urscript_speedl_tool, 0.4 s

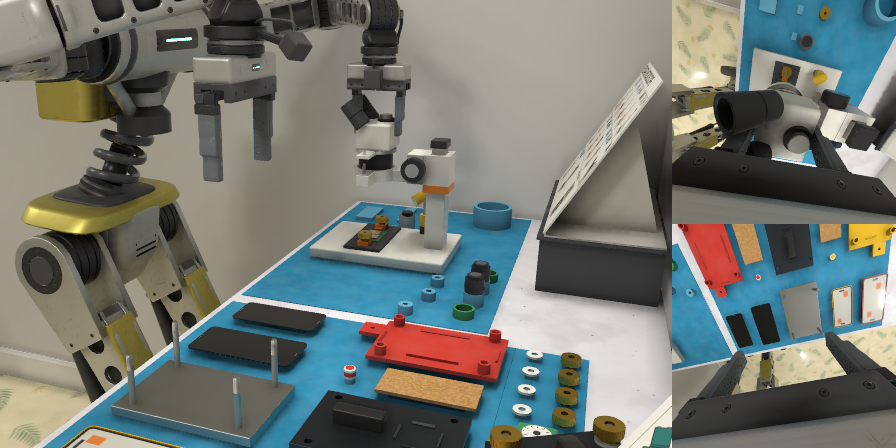R -111 174 815, 0 100 0, -36 0 -93, 110. L 82 224 1345, 1 100 0, 94 -1 -35, 68. Base. Camera 1211, 0 30 96, 100 -1 0

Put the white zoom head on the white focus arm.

speedl(in_tool([0.000, 0.000, 0.000, 0.00, 0.00, 0.00]), a=5) # right
rq_move(0) # right
speedl(in_tool([0.000, 0.001, 0.025, 0.00, 0.00, 0.00]), a=5) # left
rq_move(119) # left
set_base([0.000, 0.000, 0.000])
